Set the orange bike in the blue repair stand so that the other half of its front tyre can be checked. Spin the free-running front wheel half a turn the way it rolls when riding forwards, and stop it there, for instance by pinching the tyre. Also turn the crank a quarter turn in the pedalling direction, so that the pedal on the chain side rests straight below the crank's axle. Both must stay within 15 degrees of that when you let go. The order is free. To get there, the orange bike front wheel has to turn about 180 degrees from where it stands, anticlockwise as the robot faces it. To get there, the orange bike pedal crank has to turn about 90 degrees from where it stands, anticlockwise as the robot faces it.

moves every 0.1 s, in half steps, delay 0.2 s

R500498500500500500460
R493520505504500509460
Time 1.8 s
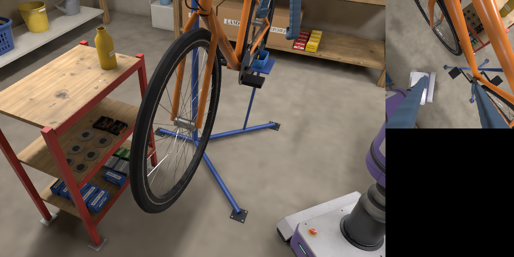C541 R576615528499600500465499594190e652459469

R482552511510500520460
R477572514515498527460
R474578517517498530460
R478574520521498528460
R484568521523500527460
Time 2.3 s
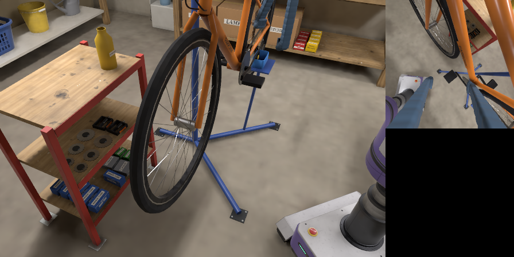C541 R571630531483598509465485593129e654458468

R486566518526500523460
R487572516525498519460
R486578508521498516460
R488580500516498511460
R491578494513496509467
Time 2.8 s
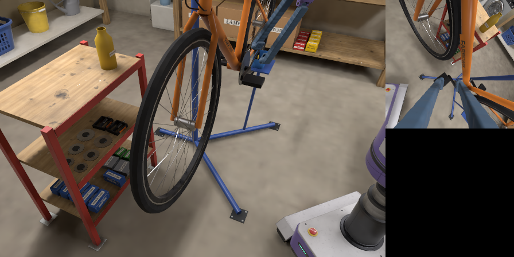C541 R566650536464589529470460587033e646462473

R492574490509496504500
R496554491506498503500
R499524496
hold
hold
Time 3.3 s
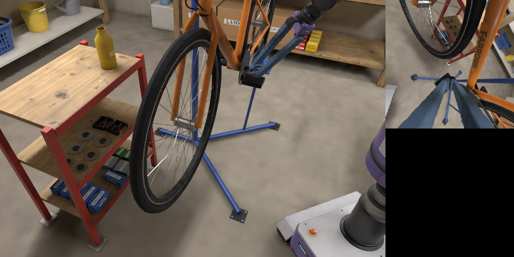C541 R564667534460585534470453583000e630473481

hold
R502520498
R503542496
R498550491502500498500
R495552483505500497500
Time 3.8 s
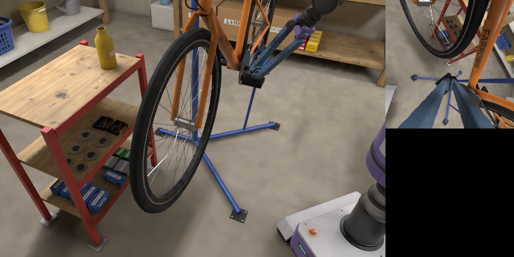C541 R564671534460585534470453583000e626476484

R495566483507500497500
R492584486509500498500
R497594493509500496500
R502596502511500496500
R508598514509500496500
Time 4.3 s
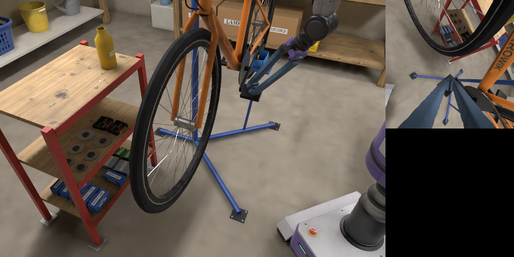C541 R563692530463584539468449580000e604495487

R514596525509500496500
R519590538511500498500
R523584547511500498500
R526576554511500496500
R525564558509500496500
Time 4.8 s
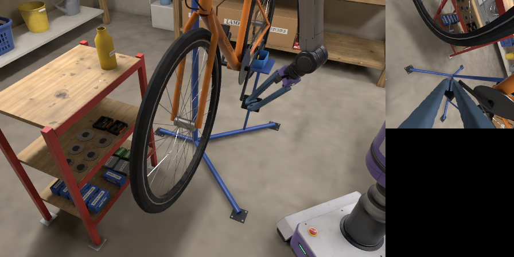C541 R567718538466582547466443575000e586525498

R526550556509502498500
R525538552509502498500
R522526543507500497500
R517516536504500499500
R512506521
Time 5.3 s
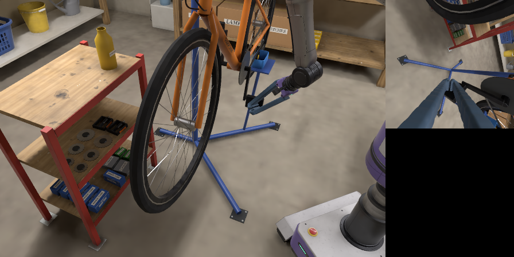C541 R573732553469579553464439570000e585543511

hold
R500498500
hold
R500498500
hold
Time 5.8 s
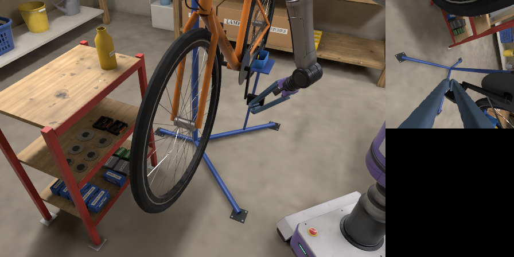C541 R574733555469579553464438570000e586545514

R500496500
hold
hold
hold
R502496478
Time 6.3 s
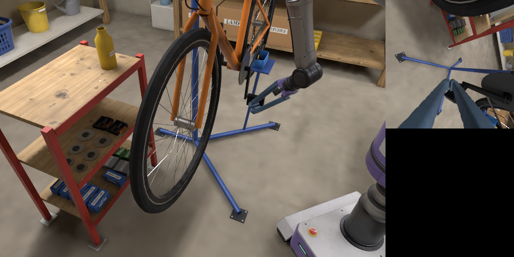C541 R574733555469579553464438570000e586545514

R502496456502500500500
R499494441511500504500
R496494436519502510500
R493488431522500512500
R489478429522498510500
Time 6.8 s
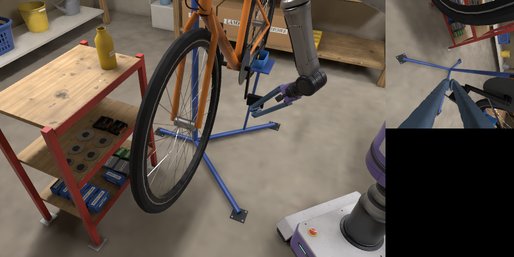C541 R574732543466574558466433566000e575553500

R483470428520496510500
R478464424518496512500
R472460425516494511500
R466454422514494511500
R462450423514494511500
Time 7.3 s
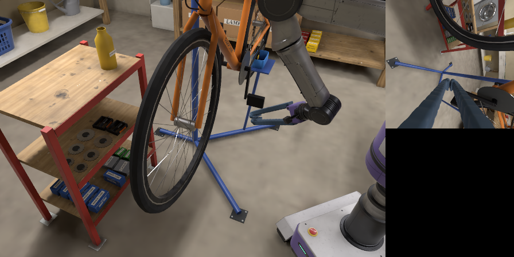C541 R569724523457561567471421553000e558569464

R456446422512496511500
R452444421510496512500
R450442421510496512500
R450442421508498512500
R450442421506498511500
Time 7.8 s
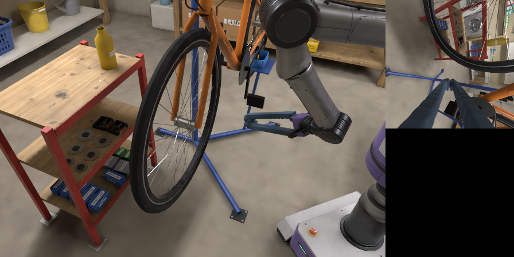C541 R556710501448549570477413544000e556566422

R452442421506500513500
R452442421504500513500
R450442419502500513500
R452442421500500512500
R455442418498502512500
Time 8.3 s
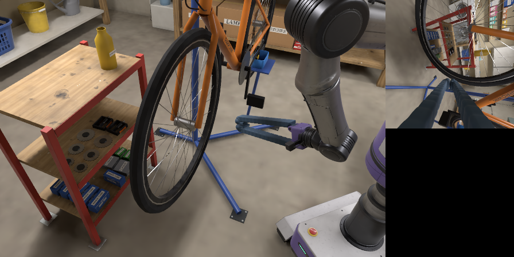C541 R543695478443540571487410541000e565552390

R457444416498502510500
R457444416496502509500
R459444417494502511500
R459442417494502511500
R459442415494502509500
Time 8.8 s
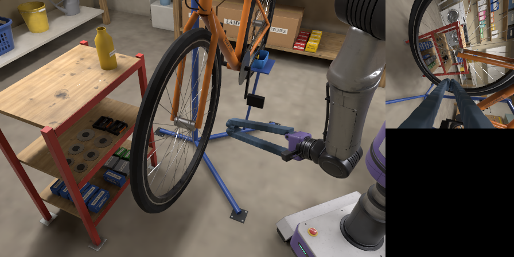C541 R531680455441537572497410544000e580534372

R459442415492502509500
R463442417490502508500
R463440419490500508500
R463438419491500506500
R463434419491502506500
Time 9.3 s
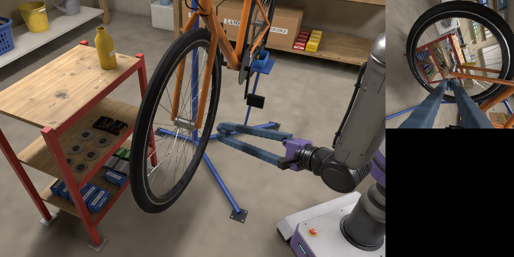C541 R520665432440537571506414550000e594518365

R460432421491502506500
R462432423491502506500
R461430427491502506500
R460424431491502506500
R457422437489504506500
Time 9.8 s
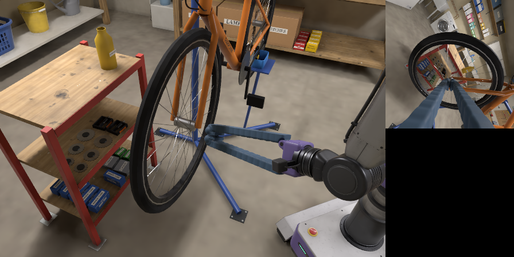C541 R509647410441541569512419558000e606505364

R456422443489504506500
R453422448491506506500
R447424457493508507500
R441430470493510507500
R434446493492514509500
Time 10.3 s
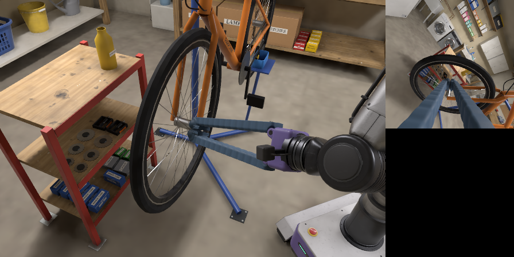C541 R496626395444545569519426564000e611497366

R433466508494514509500
R440486517
R451494521503500505500
R466494520
R475496514
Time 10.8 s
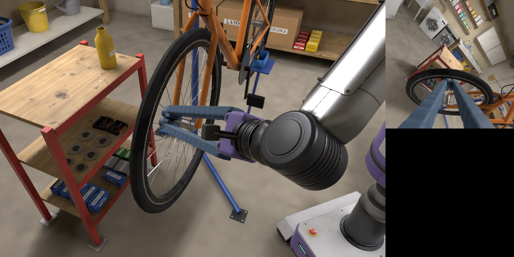C541 R480619396450547573528429565000e604503368

R486496508
hold
R502496500500498502500
hold
hold
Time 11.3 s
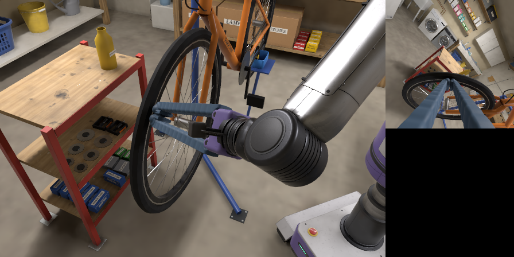C541 R476619398449545573529429564000e601505369

R495498503
R491498504
R493498505
hold
hold
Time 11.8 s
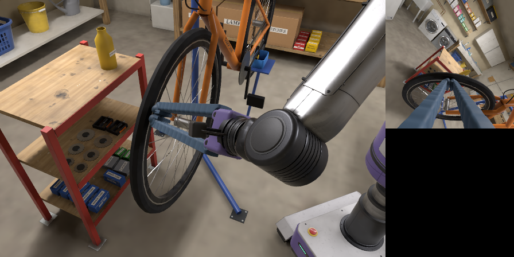C541 R475619398448545573529429564000e601506369

R486508497
R478522486
R472540474
R470556468
R467574461
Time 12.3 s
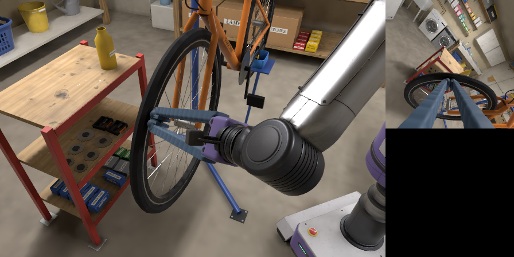C541 R473624394449545573529429564000e598511366

R466590457
R467602461
R470606468
R476608479
R478610486
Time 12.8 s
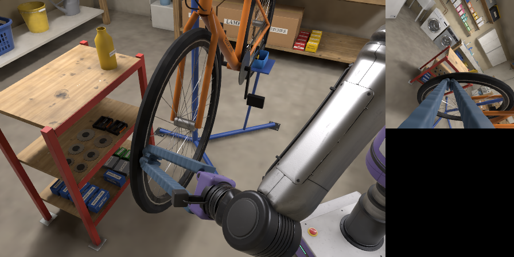C541 R468645382449545574529429564000e592530357

R483612495
R487614504
R491614513
R496612522
R500612531
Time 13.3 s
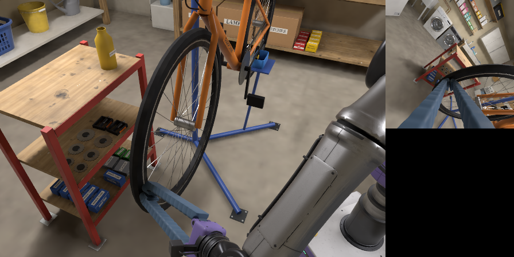C541 R465679377448544573529429564000e585561349

R503610539
R507606548
R512602555
R514598564
R517592569
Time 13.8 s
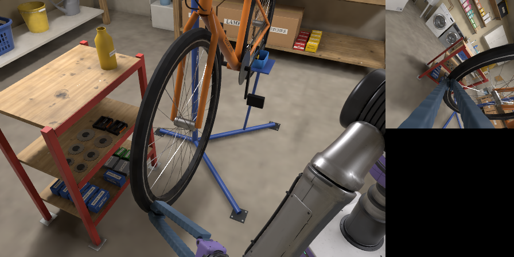C541 R468706383448544573529429564000e582577349

R522586576
R525580582
R528574589
R529566593
R532558598
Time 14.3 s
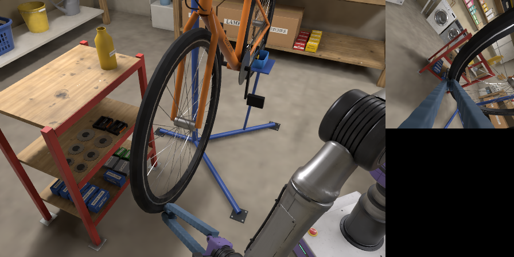C541 R476734401447545572528429565000e577593355

R532550600
R535542604
R534534606
R536524607
R536518609
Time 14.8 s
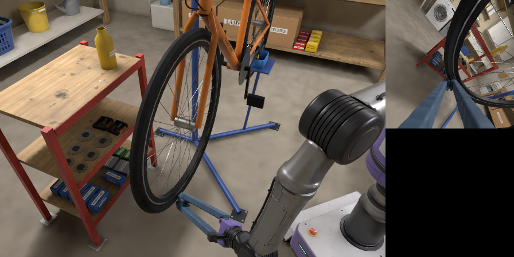C541 R488749427447545572528429565000e571598365

R538508611
R538502611
R538492611
R538484609
R536476609
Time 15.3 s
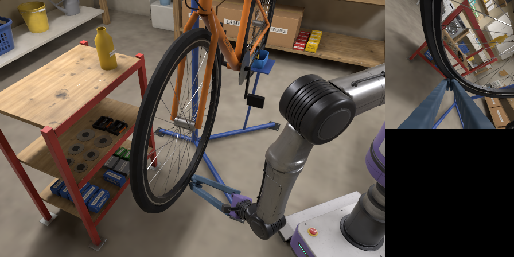C541 R500753455446545571528430565000e563597381

R536468609
R536460607
R535454604
R534446600
R530442596
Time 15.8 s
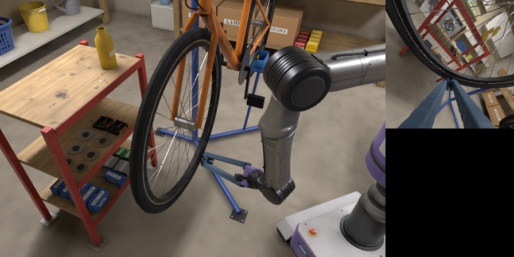C541 R511745479446545571528430565000e558591398

R525442582
R517450569
R510462553
R506472542
R499486528
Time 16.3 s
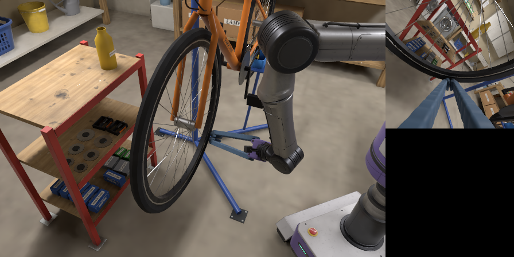C541 R521729499446545572528429565000e554577421

R495498517498504498500
hold
hold
R513502507
R534500494498502498539
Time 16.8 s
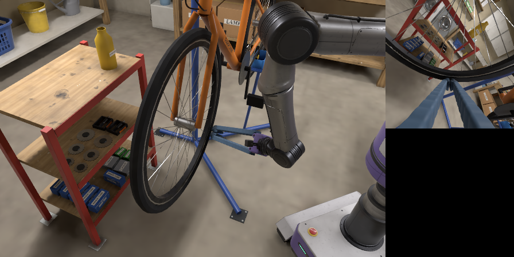C541 R521727500447545572529429565000e554574422

R554490474
R564480455500502500540
R560472444502502500540
R554464441502502500540
R549458438500502500540
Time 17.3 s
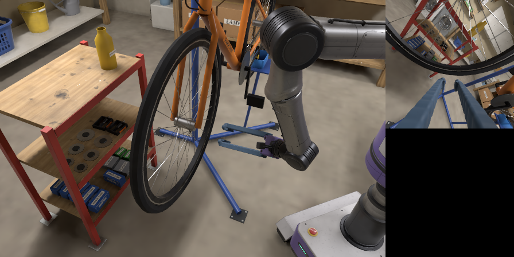C541 R535725492448546572528430565051e556574410

R543456437500502500540
R539454436502502498540
R534454439502502498540
R523470464502502500540
R508488489502502500540
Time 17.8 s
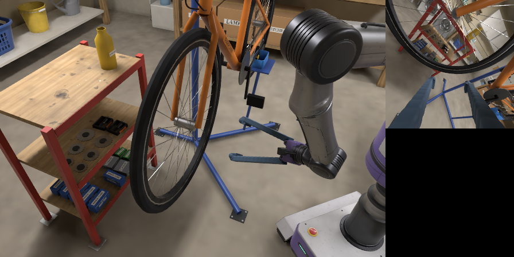C541 R545715476448546572528430565137e562567390

R500500502500502500525
R500498500500502500500
hold
hold
hold
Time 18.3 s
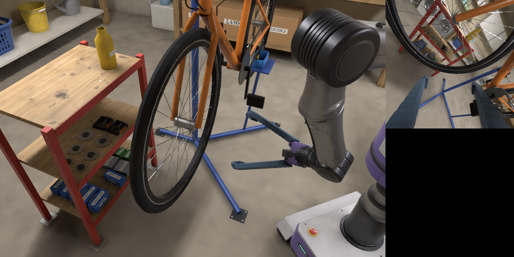C541 R547713473448545573529429565190e565564382

hold
hold
hold
hold
hold
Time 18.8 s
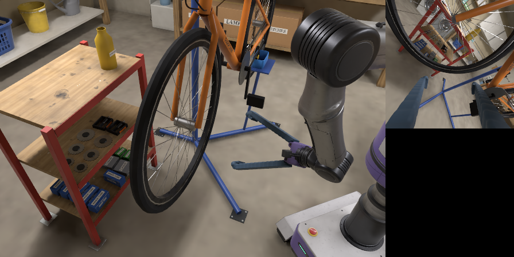C541 R547713473448545573529429565190e565564382

hold
hold
hold
hold
hold
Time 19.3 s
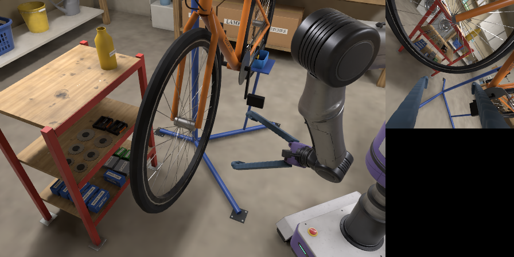C541 R547713473448545573529429565190e565564382

done
